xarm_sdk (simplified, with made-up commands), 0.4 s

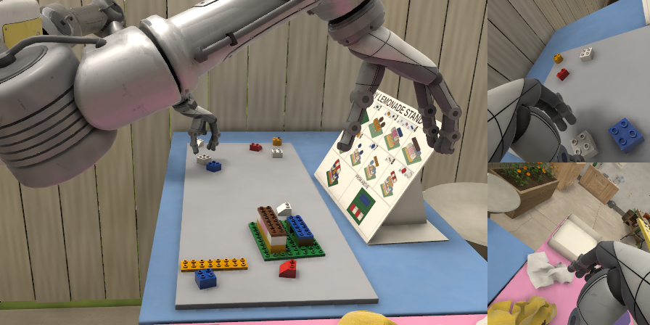R 689 -398 351, 0 0 -100, 100 0 0, 104, tips 9 -10 133, 25 112 135, 7 113 135, -11 113 131. L 458 460 62, 0 0 -100, -75 -66 0, 42, tips 14 -21 134, 26 -80 136, 7 -79 135, -11 -43 71. Base. Camera 447 -998 538, 9 94 -34, 100 -8 2
right.set_servo_cartesian([689.2, -398.5, 351.4, -179.8, 0.0, 90.0])
right.set_gripper_position(850)
right.move_thumb(8.8, -10.0, 133.1)
right.move_index(24.9, 112.3, 134.9)
right.move_middle(6.5, 112.7, 135.3)
right.move_ring(-11.4, 113.1, 131.3)
left.set_servo_cartesian([458.2, 459.9, 62.2, 179.9, -0.1, -48.3])
left.set_gripper_position(345)
left.move_thumb(13.8, -21.3, 134.2)
left.move_index(25.5, -79.8, 135.7)
left.move_middle(6.6, -79.4, 135.3)
left.move_ring(-10.7, -43.5, 71.5)
base.move(0.0, 0.0, 0.0)

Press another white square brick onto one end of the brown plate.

right.set_servo_cartesian([689.0, -398.3, 351.9, -179.9, -0.1, 90.0])
left.set_servo_cartesian([457.5, 458.9, 50.3, 180.0, -0.1, -48.3])
left.set_gripper_position(344)
left.move_thumb(13.6, -21.5, 134.2)
left.move_index(25.6, -80.3, 135.7)
left.move_middle(6.6, -80.0, 135.4)
left.move_ring(-10.7, -42.9, 71.1)
